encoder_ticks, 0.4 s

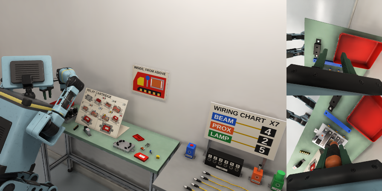R joints 159 -2 -106 74 -50 86 110, 478 66 189, 0 0 -100, 65 76 0, 29. L joints 136 54 -85 112 105 -102 -30, 462 261 132, 0 0 -100, 100 1 0, 40. Torso joints 337. Base. Camera -690 -1332 979, 80 44 -40, 51 -86 6
3854,2028,836,2893,1482,3023,3297,29,3600,2665,1084,3321,3241,883,1710,40,337,0,0,2048

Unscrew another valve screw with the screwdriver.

3892,2014,770,2904,1542,2975,3672,0,3600,2664,1084,3320,3241,883,1710,40,337,0,0,2048
